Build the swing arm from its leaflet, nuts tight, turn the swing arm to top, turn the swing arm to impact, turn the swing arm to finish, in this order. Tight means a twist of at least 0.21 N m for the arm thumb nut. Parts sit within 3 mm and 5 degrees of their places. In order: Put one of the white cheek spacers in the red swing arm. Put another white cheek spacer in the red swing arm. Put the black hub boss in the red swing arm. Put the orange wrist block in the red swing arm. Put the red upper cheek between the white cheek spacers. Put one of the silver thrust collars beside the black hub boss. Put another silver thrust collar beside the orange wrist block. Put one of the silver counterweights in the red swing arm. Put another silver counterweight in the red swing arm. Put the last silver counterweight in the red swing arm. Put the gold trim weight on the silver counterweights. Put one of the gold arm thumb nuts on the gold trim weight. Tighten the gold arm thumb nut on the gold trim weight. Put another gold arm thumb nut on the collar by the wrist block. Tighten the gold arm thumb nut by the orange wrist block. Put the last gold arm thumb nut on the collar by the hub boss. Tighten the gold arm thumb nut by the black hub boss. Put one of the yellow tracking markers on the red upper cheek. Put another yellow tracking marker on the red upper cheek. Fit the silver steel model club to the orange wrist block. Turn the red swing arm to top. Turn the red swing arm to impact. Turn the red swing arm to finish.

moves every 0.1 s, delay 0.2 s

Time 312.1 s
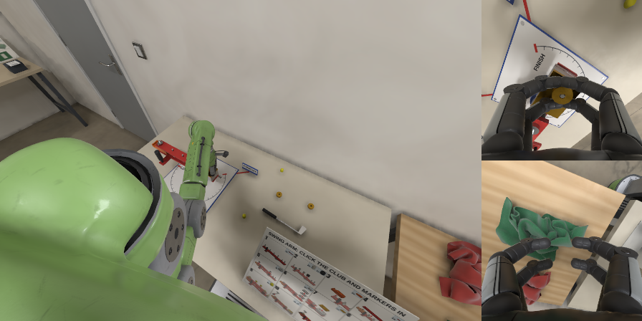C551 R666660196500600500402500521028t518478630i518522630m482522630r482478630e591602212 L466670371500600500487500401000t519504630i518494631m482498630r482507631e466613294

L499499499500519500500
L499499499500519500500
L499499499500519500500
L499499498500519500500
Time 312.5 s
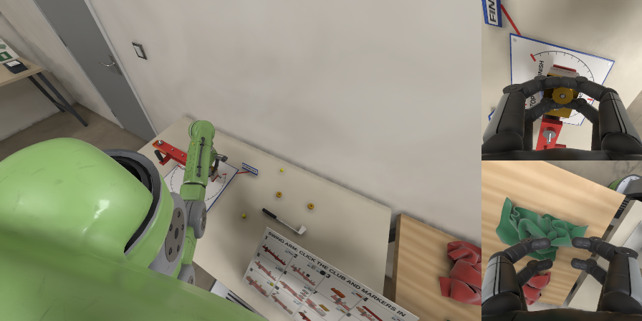C551 R666660196500600500402500521028t518478630i518522630m482522630r482478630e591602212 L466670371500600500464500407000t519503630i518493631m482498630r482508631e466613294

L499499498500520500500t499494495i500517490r500481490
L499499499500520500500t499496496i500513493m500508494r500485493
L499499499500520500500r500486493
L499499499500519500500t499496497m500507494
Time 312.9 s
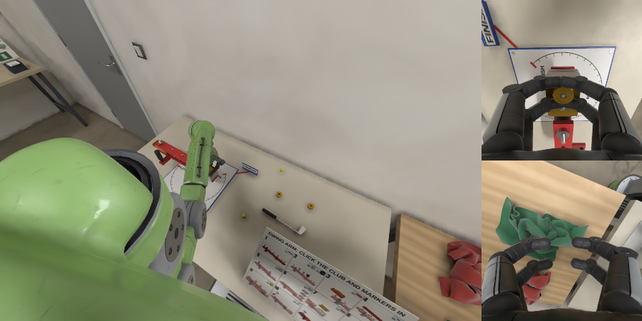C551 R666660196500600500402500521028t518478630i518522630m482522630r482478630e591602212 L466670371499600500439500421000t519503630i518493631m482498630r482508631e466615294

L499500500500500500500t499497497i500513493r500486493
Lt499493494i500519489m500514490r500480489
hold
L498500499
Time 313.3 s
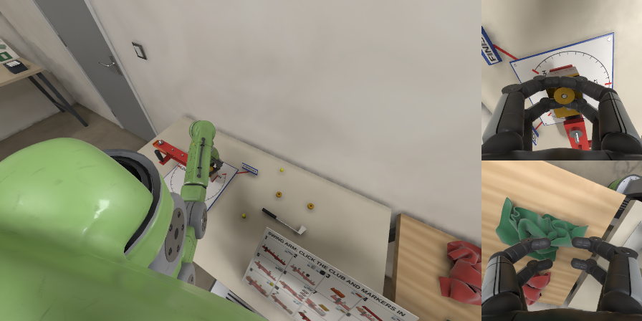C551 R666660196500600500402500521028t518478630i518522630m482522630r482478630e590602212 L467670371499600500429499430000t519503630i518492631m482497630r482508632e466615295

hold
hold
L498500499500502500500
L498500499500505499500
L498500499500505499500
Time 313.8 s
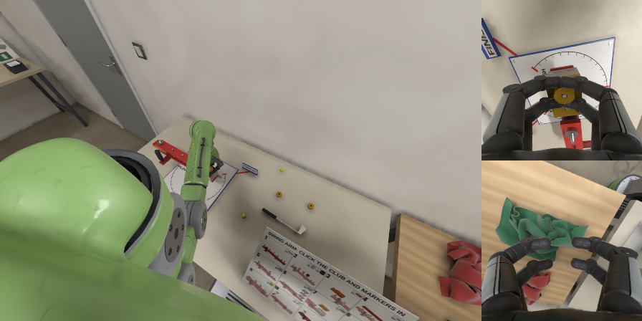C551 R666660196500600500402500521028t518478630i518522630m482522630r482478630e591602213 L467670371499600500432499427000t519503630i518493632m482496631r482507632e466615295

hold
hold
L498500499500504500500
L498500499500507500500
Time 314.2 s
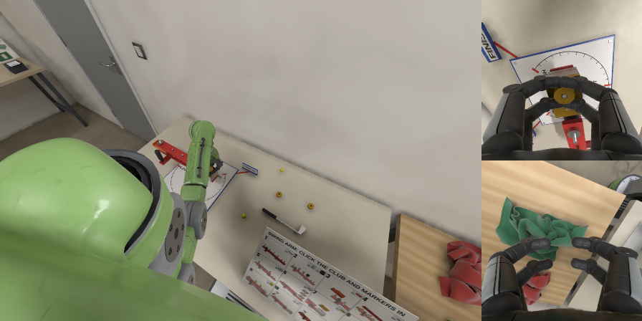C551 R666660196500600500402500521028t518478630i518522630m482522630r482478630e591602213 L467670371499600501429500430000t519503630i518493632m482497631r482506631e466615294

hold
hold
hold
L498500500499504500500
